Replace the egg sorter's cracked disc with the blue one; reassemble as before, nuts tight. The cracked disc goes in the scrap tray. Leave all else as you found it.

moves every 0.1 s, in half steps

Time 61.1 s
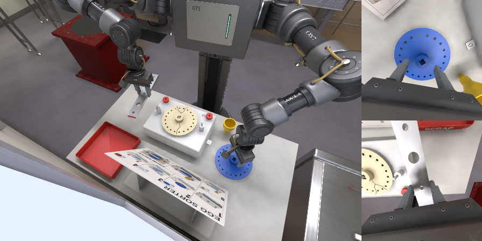C557 R445652392500600499408500539040e403554422 L551684322500600500473500596064e601582338

R418550554500580500500
R447588534502552501500
R476614516502526501500
R493622502
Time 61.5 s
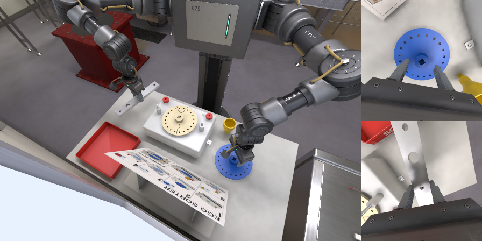C557 R435671399500600500426500568040e393567429 L551684322500600500473500596064e601582338

R502616501e492606479
R504600501e497592484
R502572501
R503548499
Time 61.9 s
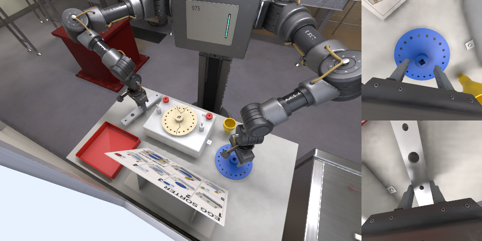C557 R435690399500600500426500567040e392586425 L551684322500600500473500596064e601582338

R503530499
R503522499500500500500
R502510501
hold
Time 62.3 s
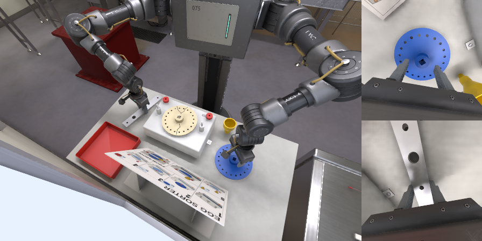C557 R435694399500600500426500567040e393590425 L551684322500600500473500596064e601582338

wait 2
R502500501500500500518
hold
R500500500
hold
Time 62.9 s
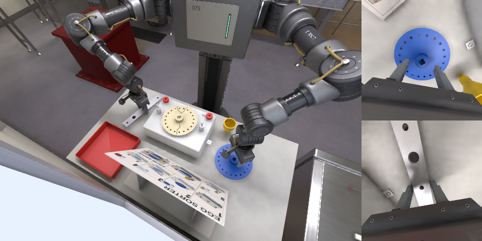C557 R435694399500600500426500567054e393590425 L551684322500600500473500596064e601582338

hold
hold
R500498500
R500480500
R500456500
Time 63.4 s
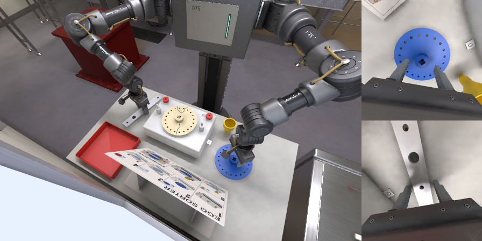C557 R435693398500600500426500567058e392589425 L551684322500600500473500596064e601582338

R502424501
R502400501e495424517
R500382500e500410521
R504376499502500501506e503406524
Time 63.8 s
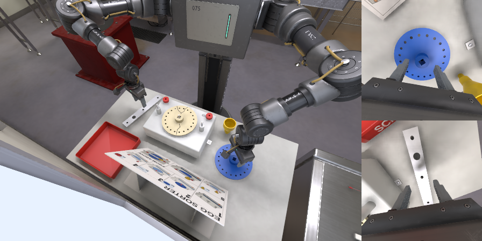C557 R435674398500600500426500567058e391574428 L551684322500600500473500596064e601582338

R523380486e519412506
R545394472e537420482
R574430452e562440444
R598466437
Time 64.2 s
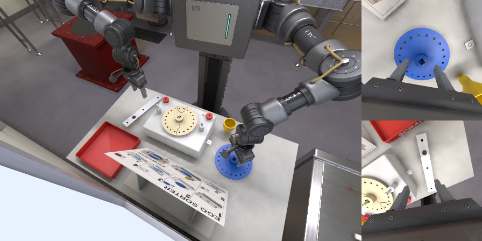C557 R444652393500600500426500568064e399558425 L551684323500600500473500596064e601582338

R610492430
R613502429
R610506432
R609504434e601504427
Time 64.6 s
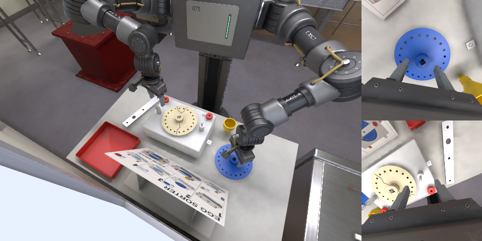C557 R467652378500600501426499568064e419558406 L551684322500600500473500596064e601582338

R602504438e599502439
R589504444
R565502460
R539500475
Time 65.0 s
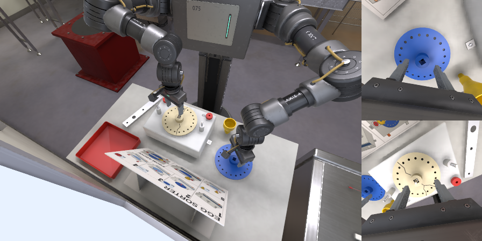C557 R486653367500600501426499567064e437559395 L551684322500600500473500596064e601582338

R519500487
R506500495498500499500
hold
hold
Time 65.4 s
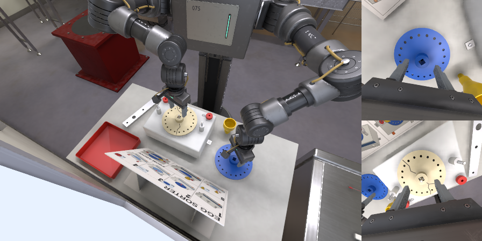C557 R489653365500600500426500568064e440559394 L551684322500600500473500596064e601582338

R500518500 L498516499
R502536501 L497532501
R503552499 L497540501
R501558498 L496532499
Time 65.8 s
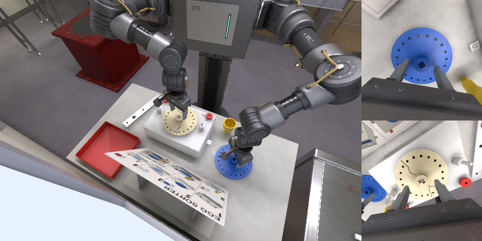C557 R489659365500600500426500567064e441564392 L551689323500600500473500596064e599586338

R503552499 L498520499
R502538501
R502518501
hold
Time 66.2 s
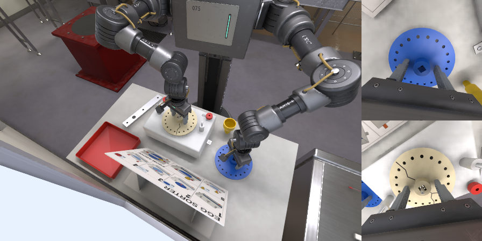C557 R489667365500600500426500567064e441570390 L551692322500600500473500596064e599588338

R500500500
R499500502500500500467 L500500500500500500466
hold
R500500500
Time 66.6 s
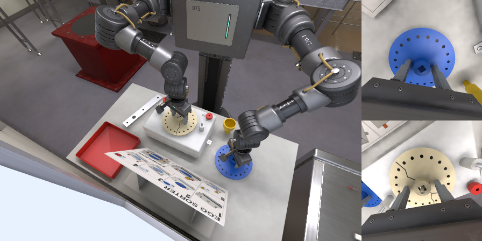C557 R489668365500600500426500567064e441570390 L551692322500600500473500596047e599588338

hold
hold
hold
hold
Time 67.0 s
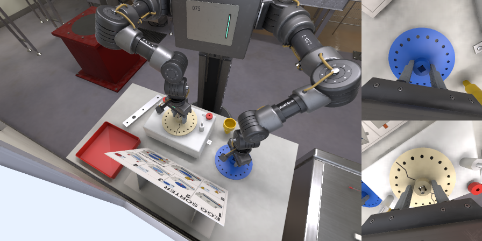C557 R489668365500600500426500568043e441570390 L551692322500600500473500596040e599588338

hold
hold
L500500500
hold
hold
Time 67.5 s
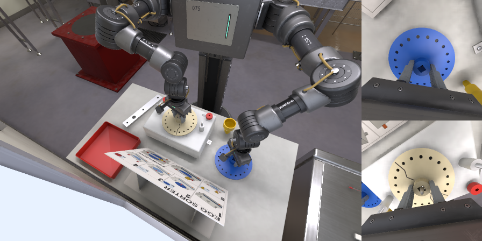C557 R489668365499600500426499568039e441570390 L550692322500600500473500596039e599588338

R503482499 L500480500
R503462499 L500454500
R503438499e498452514 L500418500
R498424499e496442518 L501392503
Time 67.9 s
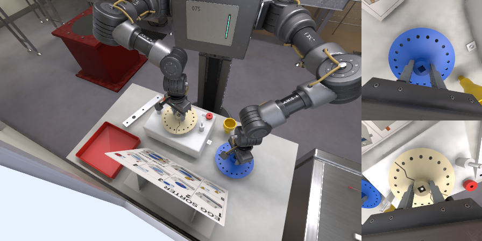C557 R489661365500600501426500567039e441565392 L550683322500600500473500596039e601582338

R475418494e479440527 L499376502
R445424487e462448534 L492370504
R411454476e447468536 L473376519
R388486471 L449392536
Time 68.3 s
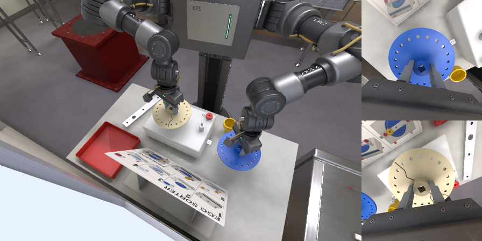C557 R479647362500600500426500567039e434555398 L549658324500600500472500596039e603565341

R378502468 L420426552
R378504468 L402462565e416470507
R379504466 L392486575e403482507
R381504466 L394496577e398494510
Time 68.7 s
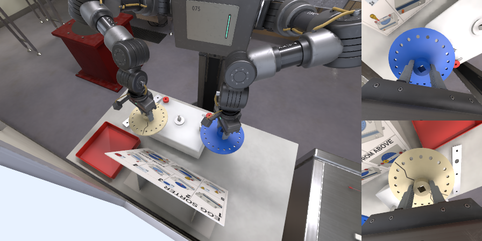C557 R453648355500600500426500567039e422557404 L530647336500600499472501596039e587558343

R382502469 L394500577e395502513
R382502469 L392502577e392492524
R378504468 L390502576e385484537
R380506468 L395502574500502500500e392492541
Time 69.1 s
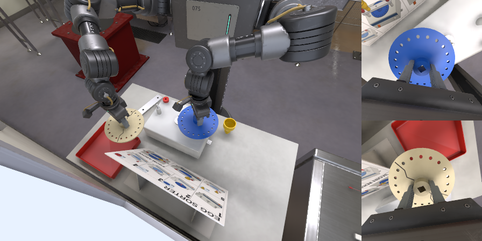C557 R428649348500600501426500567039e417559406 L507648353500600500472500596039e564556348

R384514467e500538485 L402508570e401506540
R393532468 L415516561e415516536
R414564475 L449524536e445522520
R441590481e513594471 L481530515e475524505
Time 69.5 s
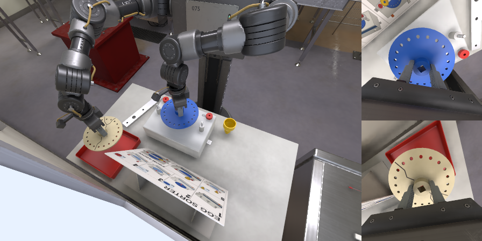C557 R405656342501600500426500567039e419570402 L489651365501600500473500596039e546559355

R472602489e512602476 L497522503e494514498
R493598496
R502570501
R503544503
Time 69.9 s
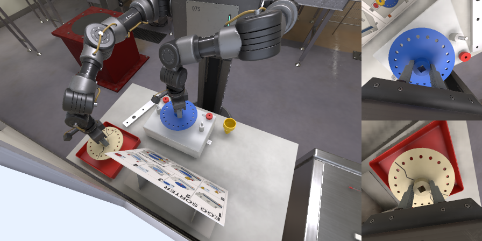C557 R401676340500600500426500567039e421587398 L489655365500600500473500596039e545561355

R504520501
R503508499
R503500499
hold
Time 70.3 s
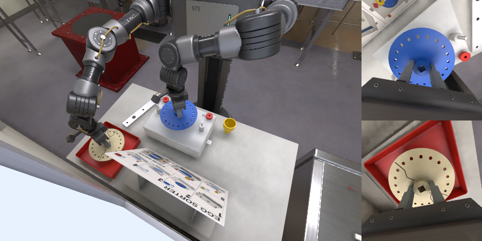C557 R401679340500600500426500567039e421589398 L489654365500600500473500596039e545561355

hold
hold
hold
hold
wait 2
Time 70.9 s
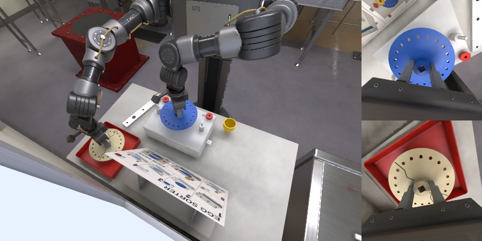C557 R401679340500600500426500567039e421589398 L489654365500600500473500596039e545561355

R501516503 L502514501
R502538501 L502528501
R500548500 L500536500
R500546500 L500536500
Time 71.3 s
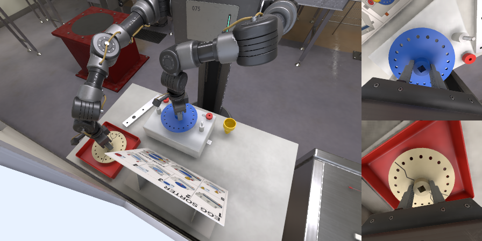C557 R401686340500600500426500567039e423594397 L489660365500600500473500596039e544565354

R499536502 L501532503
R502524501 L501528503
R502510501 L502524501
L502522501
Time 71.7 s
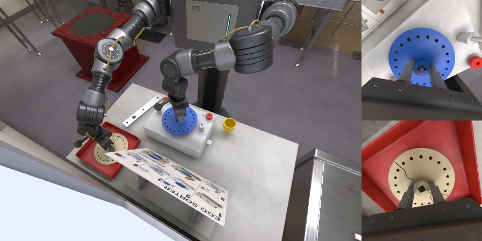C557 R402691341500600500426500567039e425599396 L489667365500600500473500596039e543570353

hold
hold
L500500500
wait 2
R500500500500500500519 L502502501500500500521
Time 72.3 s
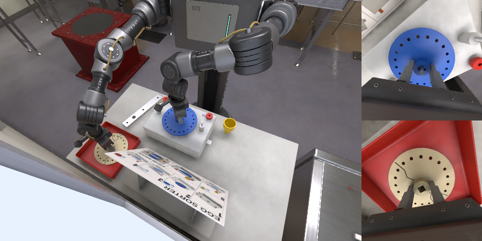C557 R402691341500600500426500567039e425599396 L489668365500600500473500596039e543571353

hold
hold
hold
hold
hold
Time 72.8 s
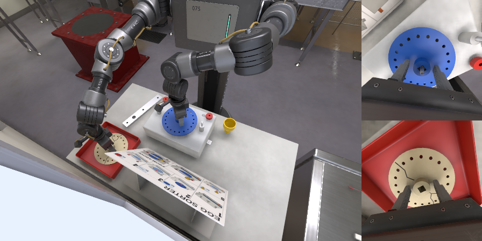C557 R402691341500600500426500567058e425599396 L489668365500600500473500596060e543571353

R500488500 L499488502
R500470500 L500470500
R505450510 L503444499e511456506
R517436526 L506416500e518436508
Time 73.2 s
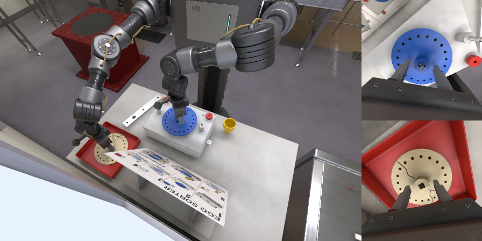C557 R402686341500600500426500567058e421594398 L489662365500600500473500596060e544567354

R530442551 L528418492500498500488e541438496
R544466579 L565448479500496500500e571460476
R556488595 L597478466500494500500e596478463
R564498602 L614492459500494500500e607490461
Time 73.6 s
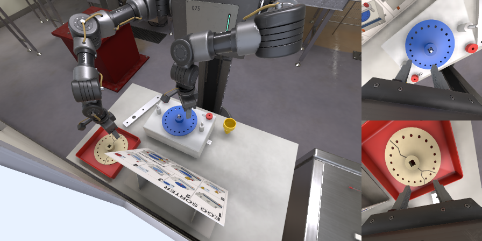C557 R410678356499600499426500567058e404583411 L501650361500600499471500596048e557557350

R567502605 L619498456503492499500e612494464
R564504609 L620502458503492499500e614498471
R564504610 L615502463500492500500e614500479
R564504610 L603502466500494500500e602502488
